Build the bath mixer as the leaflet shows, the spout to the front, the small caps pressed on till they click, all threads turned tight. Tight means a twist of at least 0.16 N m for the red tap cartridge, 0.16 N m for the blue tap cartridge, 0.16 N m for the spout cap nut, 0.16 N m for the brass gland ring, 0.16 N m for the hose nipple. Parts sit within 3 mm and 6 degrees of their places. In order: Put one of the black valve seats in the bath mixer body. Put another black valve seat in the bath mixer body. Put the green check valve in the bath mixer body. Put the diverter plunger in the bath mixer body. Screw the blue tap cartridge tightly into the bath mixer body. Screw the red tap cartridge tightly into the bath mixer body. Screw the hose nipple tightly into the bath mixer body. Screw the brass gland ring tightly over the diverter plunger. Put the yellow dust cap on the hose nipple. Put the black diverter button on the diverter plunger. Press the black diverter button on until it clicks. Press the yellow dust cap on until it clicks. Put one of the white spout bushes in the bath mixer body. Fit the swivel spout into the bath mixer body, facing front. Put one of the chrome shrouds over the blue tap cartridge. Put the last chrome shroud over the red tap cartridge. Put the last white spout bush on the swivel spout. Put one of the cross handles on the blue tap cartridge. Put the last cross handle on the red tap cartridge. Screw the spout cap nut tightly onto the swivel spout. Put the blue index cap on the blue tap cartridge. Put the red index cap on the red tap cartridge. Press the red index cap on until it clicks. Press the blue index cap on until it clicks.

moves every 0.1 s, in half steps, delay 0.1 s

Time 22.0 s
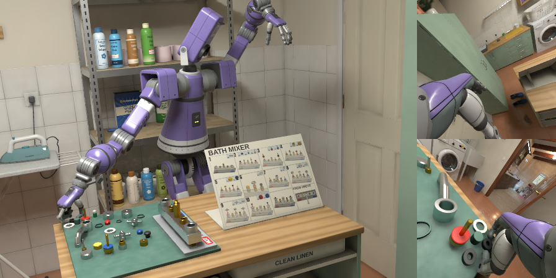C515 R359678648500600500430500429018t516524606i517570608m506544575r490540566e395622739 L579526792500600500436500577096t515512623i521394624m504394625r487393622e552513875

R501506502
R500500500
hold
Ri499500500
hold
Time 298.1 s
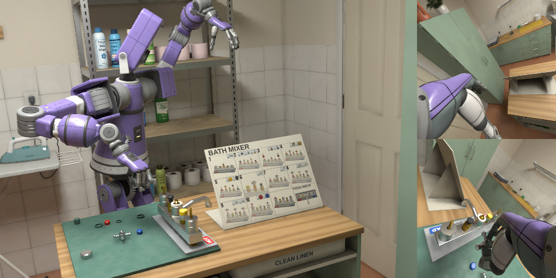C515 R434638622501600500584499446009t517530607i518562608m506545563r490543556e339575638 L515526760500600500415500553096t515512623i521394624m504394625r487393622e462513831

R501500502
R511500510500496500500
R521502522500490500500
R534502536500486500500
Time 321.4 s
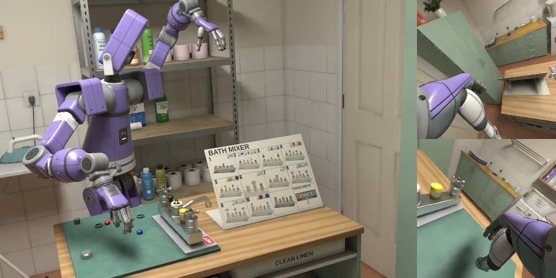C515 R420654578501600500563500423047t515517624i523578625m507579625r490540565e340611636 L500526752500600500415500553096t515512623i521394624m504394625r487393622e447513823

R393542491501526502500t500498500i500501500m500499500r500500501
R416534493501520502500t500498500
R441524496499514503500m500501500
R463516497498510501500
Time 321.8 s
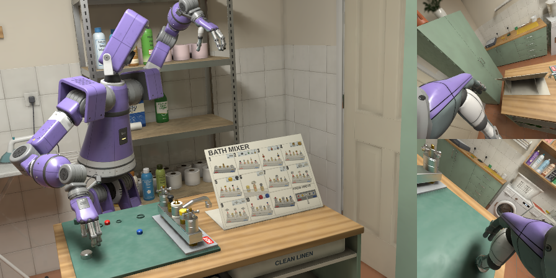C515 R398662577501600500548500412045t515517624i523577625m506577625r490540566e327611644 L500526753500600500415500553096t515512623i521394624m504394625r487393622e447513823

R480510498500506500500
R490504499
hold
R500502500
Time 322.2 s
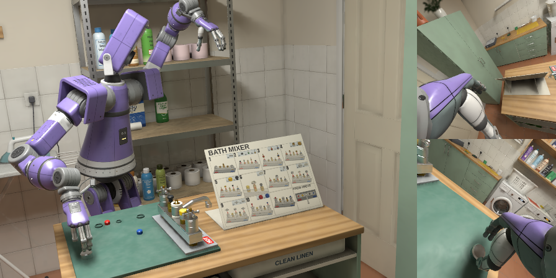C515 R393665576501600500543500410047t515516624i523578625m507578625r490540566e324612646 L500526752500600500415500553096t515512623i521394624m504394625r487393622e447513823

hold
R500500500
hold
hold
R500504500500506500500
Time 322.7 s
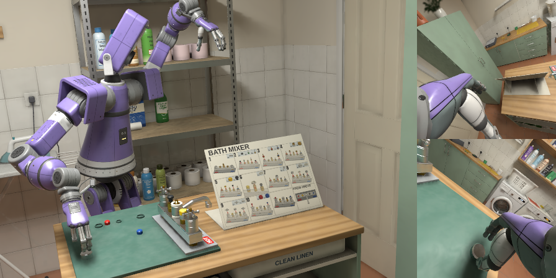C515 R393665576500600500543500410047t515516624i523578625m507578625r490540566e324612646 L500526752500600500415500553096t515512623i521394624m504394625r487393622e447513823

R500508500500512500500
R502512499500516500500
R500518500501520502500
R500524500500518500500
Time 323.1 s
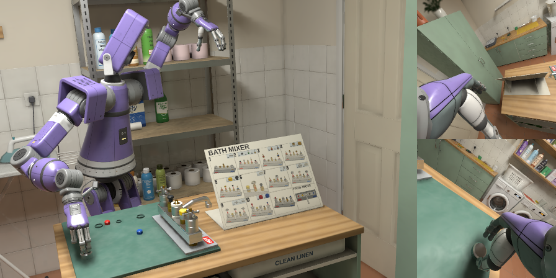C515 R393667576500600500534500406047t515516624i523578625m506578625r490540566e326614647 L500526752500600500415500553096t515512623i521394624m504394625r487393622e447513823

R501530502498512501500
R501526502
R500516500t500503500i500497500m500497500
R499508498t500505500i500495500m500495500
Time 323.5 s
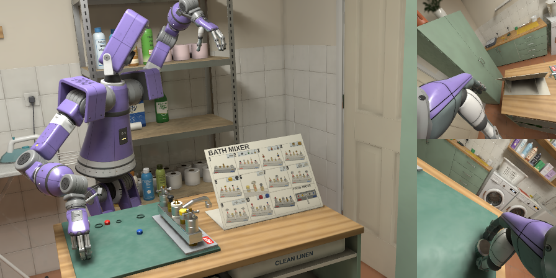C515 R393672576499600500527500404047t515516624i523578625m507578625r490540566e329619649 L500526752500600500415500553096t515512623i521394624m504394625r487393622e447513823

R500504500t500505500
Rt500505500i500495500m500495500
Rt500504500i500495500m500495500
Rt500504500i500495500m500495500
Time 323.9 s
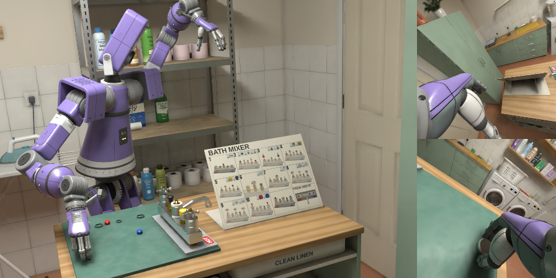C515 R393673576499600500527500404036t515521624i523572625m506572625r490540566e329619649 L500526752500600500415500553096t515512623i521394624m504394625r487393622e447513823

Rt500499500i500495500m500495500
Rt500503499i500499499m500499499
Rt501509498i500498499m500498499r500500498
Rt501514497i500497499m500497498r500500497
hold
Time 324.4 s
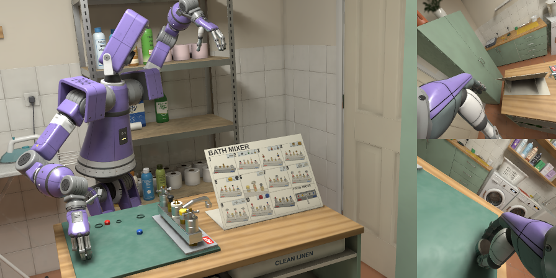C515 R393673576499600500527500404033t515521624i524569625m507570625r490540565e329619649 L500526752500600500415500553096t515512623i521394624m504394625r487393622e447513823

Ri499494499m499494498r500500497
Rr500500497
hold
Rr500500497
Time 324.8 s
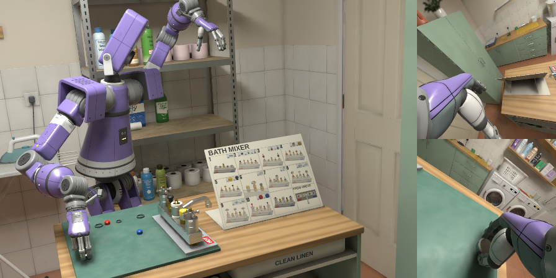C515 R393673576499600500527500404032t515523624i524570625m506570625r490540561e329619649 L500526752500600500415500553096t515512623i521394624m504394625r487393622e447513823

R500498500
R502494499
R506488501502498499500r500501498
R516480507502490499500
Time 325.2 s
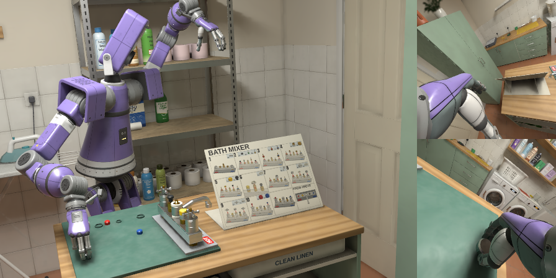C515 R393673576499600500527500404031t515523624i524570625m506570625r490540558e329619649 L500526752500600500415500553096t515512623i521394624m504394625r487393622e447513823

R526474515500484500500
R538472519500478500500r500501499
R548470524500472500500
R557468528502466499500
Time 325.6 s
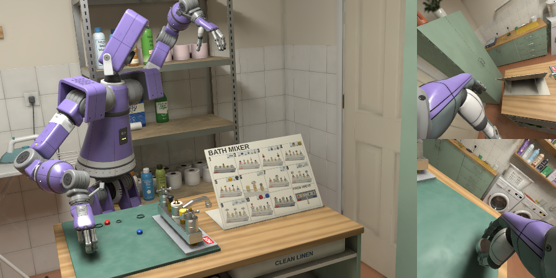C515 R398668579500600500538500407031t515523624i524570625m506570625r490542557e329616647 L500526752500600500415500553096t515512623i521394624m504394625r487393622e447513823

R558470530502464499500
R558470530500464500500e512476474
R559470532500464500500e515476472
R561470530502464499500
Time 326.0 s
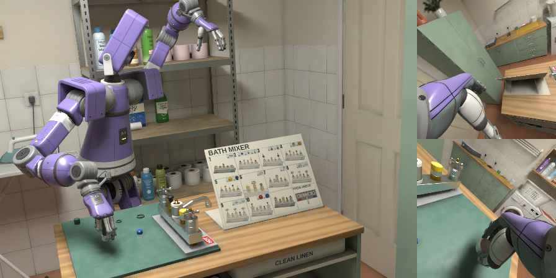C515 R411661585499600500561500421031t515523624i524570625m506570625r490542556e331612641 L500526752500600500415500553096t515512623i521394624m504394625r487393622e447513823

R561470530502464499500
R561466530499464498500
R559470532500466500500
R561470530502464499500
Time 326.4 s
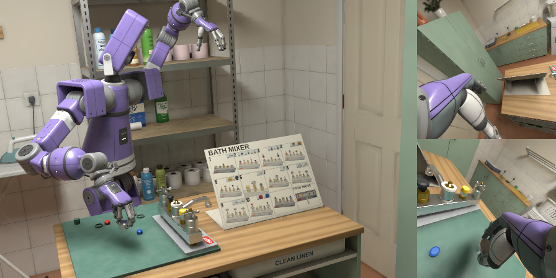C515 R424654592499600500580500440031t515523624i524570625m506570625r490542556e336609636 L500526752500600500415500553096t515512623i521394624m504394625r487393622e447513823

R561470530502464499500
R561470530502464499500
R559470532500466500500
R559470532499464498500
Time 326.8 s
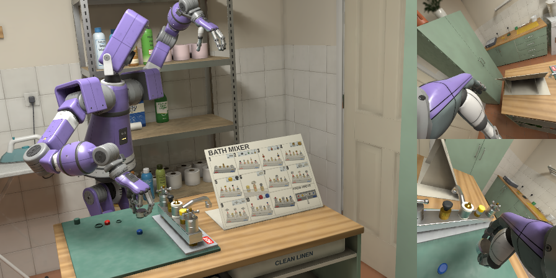C515 R438648599499600500593501464031t515523624i524569625m506570625r490542556e346609632 L500526752500600500415500553096t515512623i521394624m504394625r487393622e447513823

R561470530501464497500
R561470530502464499500t500510499m501494499r500501499
R561472530500464500500
R558476530500466500500
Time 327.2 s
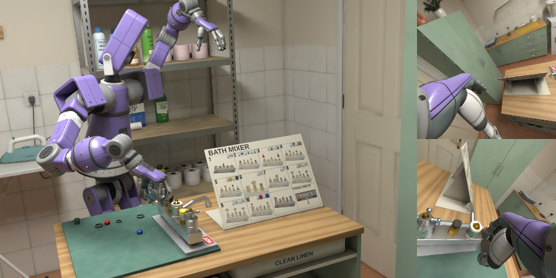C515 R451641605500600500600500491032t515523624i524569625m506570625r490542556e360609629 L500526752500600500415500553096t515512623i521394624m504394625r487393622e447513823

R554482530500468500500
R541498521500476500500
R530510514500482500500
R517514508
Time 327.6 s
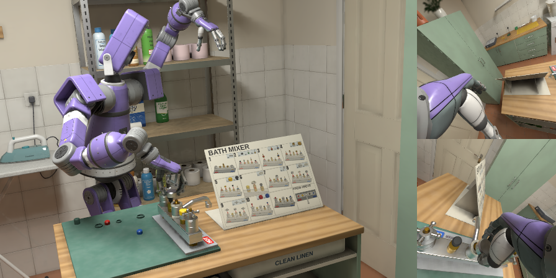C515 R463638611499600500599501514032t515523625i524569625m507569625r490543555e373609629 L500526752500600500415500553096t515512623i521394624m504394625r487393622e447513823

R507510503
R500508500
hold
hold
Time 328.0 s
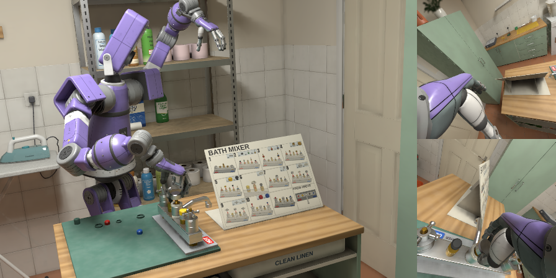C515 R465641612499600500598501518032t515523625i524569625m507569625r490543555e375610630 L500526752500600500415500553096t515512623i521394624m504394625r487393622e447513823

hold
R498500501500498500500
Rt501511497
hold
hold
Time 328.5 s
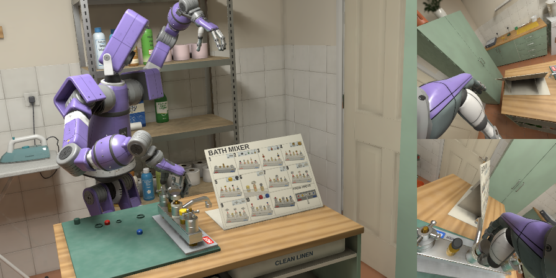C515 R465641612500600500598500519032t515523625i524569625m507569626r490543555e375610630 L500526752500600500415500553096t515512623i521394624m504394625r487393622e447513823

R500504500
R500510500
R500512500
R500510500
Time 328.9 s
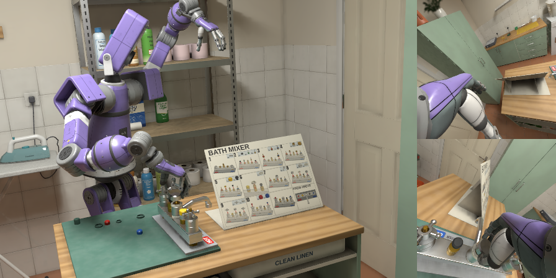C515 R465642612499600500598501519032t515523624i524569625m507569626r490543555e375610630 L500526752500600500415500553096t515512623i521394624m504394625r487393622e447513823

R500506500
R500504500502500499500
hold
hold
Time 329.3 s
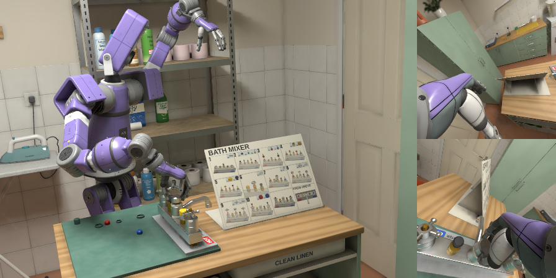C515 R465644612500600501598500519031t515523624i524569625m507569626r490543555e375611630 L500526752500600500415500553096t515512623i521394624m504394625r487393622e447513823

hold
R498502501
R498506501497500499500
hold
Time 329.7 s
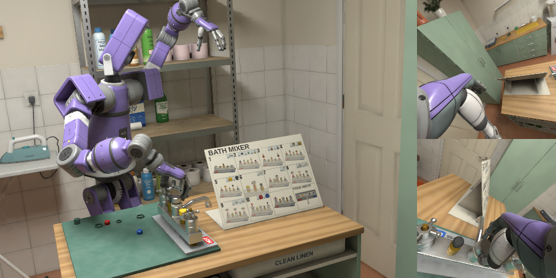C515 R465644612500600501598500519031t515523624i524569625m507570626r490543555e375611631 L500526752500600500415500553096t515512623i521394624m504394625r487393622e447513823

R498502501t502511498m499494498
hold
hold
R500502500501528502500
R500502500501556502500
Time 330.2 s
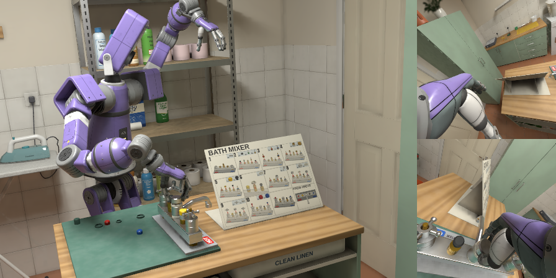C515 R465644612501600500598499519031t515523624i524569625m506570625r490543555e374611631 L500526752500600500415500553096t515512623i521394624m504394625r487393622e447513823

R498502501500572500500
R498502501500576500500
R500498500500554500500
R500496500500528500500
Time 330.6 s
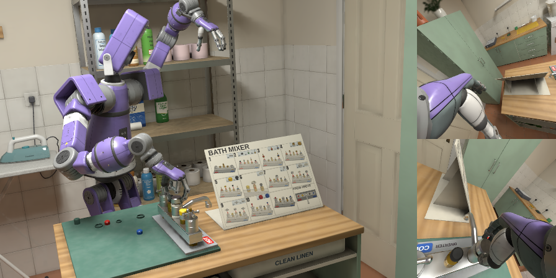C515 R465644612500600500596500471031t515523624i524569625m506570625r490543555e371615632 L500526752500600500415500553096t515512623i521394624m504394625r487393622e447513823

R500494500500510500500
hold
hold
hold
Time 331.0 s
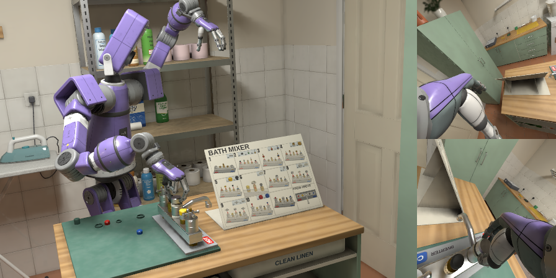C515 R465644612500600500591500459032t515523624i524569625m506570625r490543555e372616633 L500526752500600500415500553096t515512623i521394624m504394625r487393622e447513823

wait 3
R498498501t501505499i499497499m500497499
Rt500501500i500501500m500499500
R500500500t500499500m500501500
R502502499t500498500i500501500m500502500
R508502490t500498500i500502500m500502500
R517500485t500498500i500503500m500503500
R524500504t499498500i500504500m500503500
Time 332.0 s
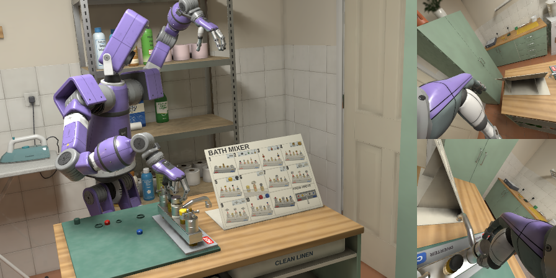C515 R466644611500600500591500459038t516519625i524571625m506572626r490543555e372616633 L500526753500600500415500553096t515512623i521394624m504394625r487393622e447513823

R523500526t499502499
R494500536499500498500t500506499
R461500529t502508499m500501500
R456502497t501504500r500499503
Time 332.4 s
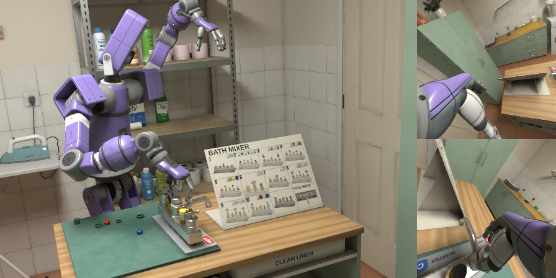C515 R468644615500600500591500459045t514515624i524575625m506575626r490543555e374617634 L500526752500600500415500553096t515512623i521394624m504394625r487393622e447513823

R468502468t500501500r500499505
R470502455m499493498r500498505
R473504456m499492498
R512504458i498490500
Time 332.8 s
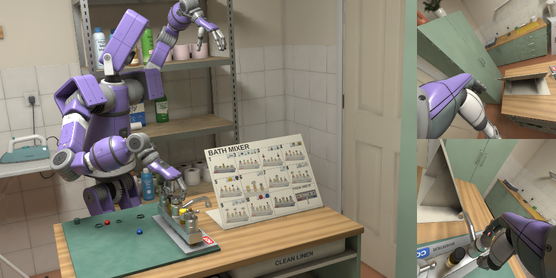C515 R461644611501600499591499460047t515519624i525583626m506578626r490542560e367615633 L501526753500600500415500553096t515512623i521394624m504394625r487393622e447513823

R553502467i499490499m500499500
R549500503i500498500m500501501r500500502
R522500536i500501500r500499503
R515500547m500501500r500499504
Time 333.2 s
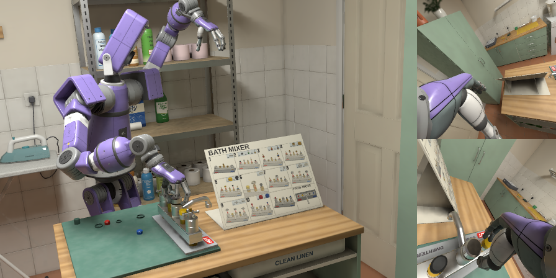C515 R467644606500600500591500459041t514518624i523573625m506575625r490541561e374615633 L500526752500600500415500553096t515512623i521394624m504394625r487393622e447513823

R519500550t506502501
R494498544t509506501i500501500r500500501
R462500530t508509501
R456502497t502503500
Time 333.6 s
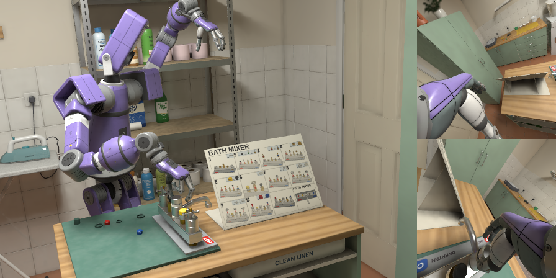C515 R468644615501600499591499459045t514516624i523575625m506576625r490540565e374617634 L500526753500600500415500553096t515512623i521394624m504394625r487393622e447513823

R468500468t499500500r500500501
R469502453m499493499
R472502454t498499500m499491499
R512502458i498490499m500495499
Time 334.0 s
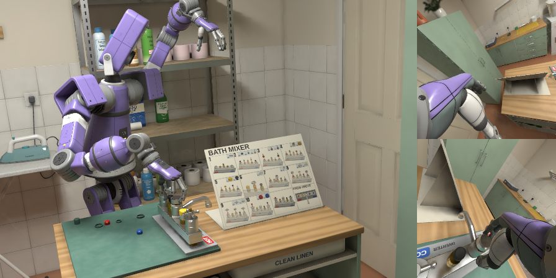C515 R461644611501600499591499460047t516519625i525584626m506578626r490540565e367615633 L500526753500600500415500553096t515512623i521394624m504394625r487393622e447513823

R554502466i499489499m500499500
R550500502i500497500m500501500
R522500536i500501500
R515500547m500501500
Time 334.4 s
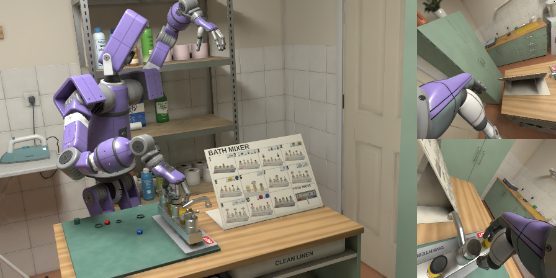C515 R467644606500600500591500459041t514518625i523573625m506574625r490540566e374615633 L500526752500600500415500553096t515512623i521394624m504394625r487393622e447513823

R519500550t506502500
R493500542t509506500
R462500530t508509499
R457500496t502503499
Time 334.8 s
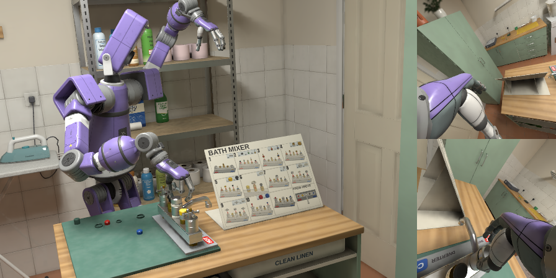C515 R468644615500600499591499459044t514516625i523575625m506575625r490540566e374617634 L500526753500600500415500553096t515512623i521394624m504394625r487393622e447513823

R468500468t499500500
R470502455
R472502454t498499501m500491499
R510502456i499490500m500495499
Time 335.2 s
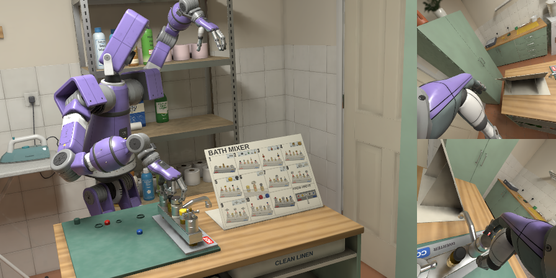C515 R461644612501600499591499460048t516518624i525583625m506578626r490540566e367616633 L500526753500600500415500553096t515512623i521394624m504394625r487393622e447513823

R554502466i499489500m500499500
R550500502i500497500m500501500
R522500536i500501500
R513500548m500501500
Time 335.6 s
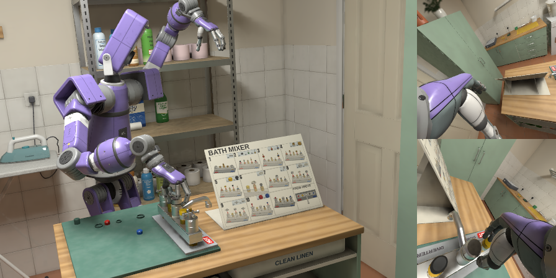C515 R467645606500600500591500459041t514518625i523573625m506574625r490540566e374615633 L500526752500600500415500553096t515512623i521394624m504394625r487393622e447513823

R518500548t506502500i500502500
R496498543t508506500
R464500529t507508499
R456502497t502503499
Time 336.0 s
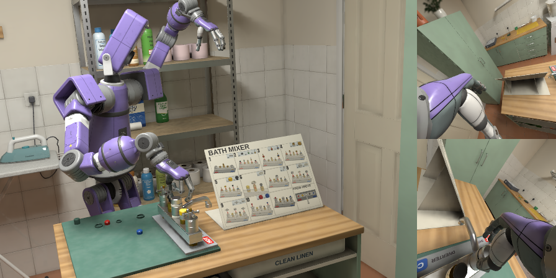C515 R468644615500600499591499459044t514516625i524575625m506575625r490540566e374617635 L500526753500600500415500553096t515512623i521394624m504394625r487393622e447513823

R466500467t499500500
R469502453
R473502453i499495500m499491499
R512502458i498490499m500495499
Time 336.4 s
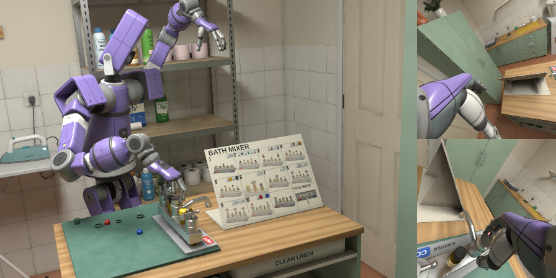C515 R461644611501600499591499460048t516518624i525584626m506579626r490540566e367616633 L500526753500600500415500553096t515512623i521394624m504394625r487393622e447513823

R554500466i499489499m500499500
R549500500i500497500m500501500
R522500536i500501500
R513500548
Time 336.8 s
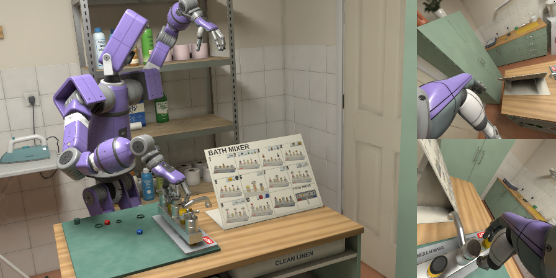C515 R467645606500600500591500459041t514518624i524573625m506575625r490540566e374615633 L500526752500600500415500553096t515512623i521394624m504394625r487393622e447513823

R517500551t506502500
R494500544t508506500
R463500528t507508500
R456502494t502503500
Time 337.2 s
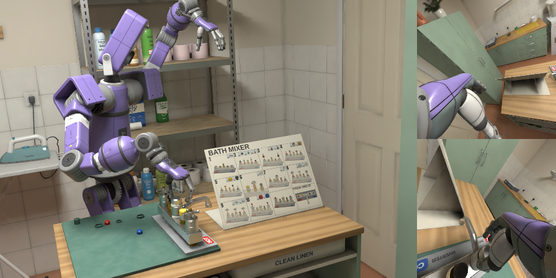C515 R468645616500600499591499459044t515516624i523575625m506575625r490540566e374617635 L500526753500600500415500553096t515512623i521394624m504394625r487393622e447513823

R466500467t499500500
R468502456m499493499
R473502453i499495500m499491499
R513502457i498490500m500495499
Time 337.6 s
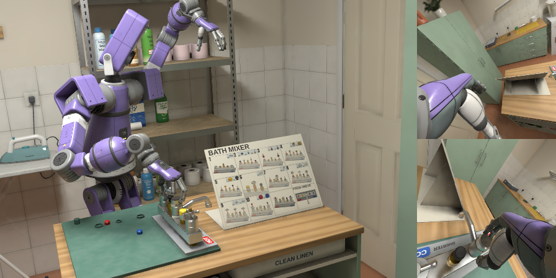C515 R461645611501600499591499460048t516519624i525584625m506578626r490540566e367616633 L500526753500600500415500553096t515512623i521394624m504394625r487393622e447513823

R554500466i499490500m500499500
R549500503i500497500m500501500
R520500537i500501500m500502500
R513500548
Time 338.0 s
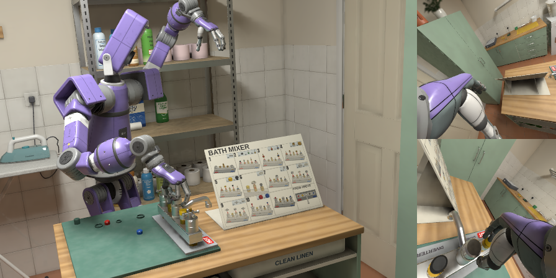C515 R467645606500600500591500459041t514518624i523573625m506574625r490540566e374615633 L500526752500600500415500553096t515512623i521394624m504394625r487393622e447513823

R519500550
R496498543t507506500
R463500528t506508500
R456502497t502503500
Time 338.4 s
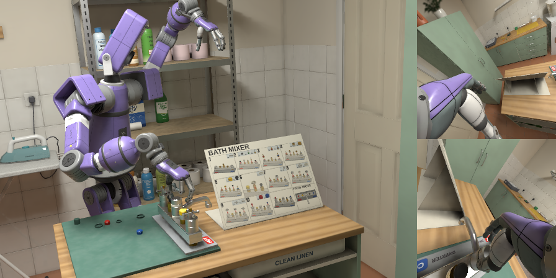C515 R468645615500600499591499459045t514516624i523576625m506576625r490540566e374617635 L500526753500600500415500553096t515512623i521394624m504394625r487393622e447513823

R472498470t499500500
R498496473m499493499
R516492488m499491499
R517492497i499495499m500494499
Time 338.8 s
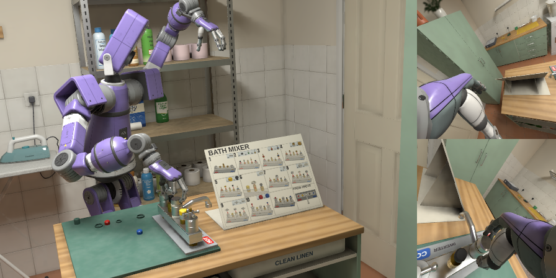C515 R463644613500600500591499459046t515519624i524579626m506579626r490540566e369616634 L500526752500600500415500553096t515512623i521394624m504394625r487393622e447513823

Ri500498500m500498500
Rm500501500
Ri500501500
hold
Rm500501500
hold
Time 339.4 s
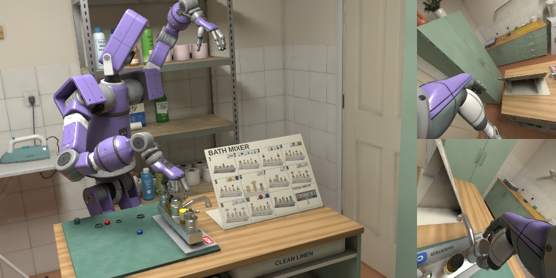C515 R465643612500600500591499459042t515518624i523576625m506575625r490540566e372616634 L500526752500600500415500553096t515512623i521394624m504394625r487393622e447513823

hold
R510504489
R520508483
R525508503
R524504528500500500500
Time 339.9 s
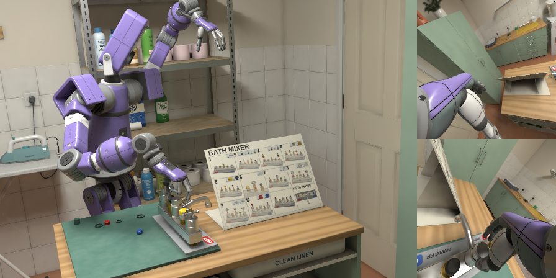C515 R467644611500600500591500459048t515512624i523576625m506576625r490540566e374616634 L500526753500600500415500553096t515512623i521394624m504394625r487393622e447513823

R494502536t502508500
R461500529t503510500
R456500497t501504500
R468500468t500501500
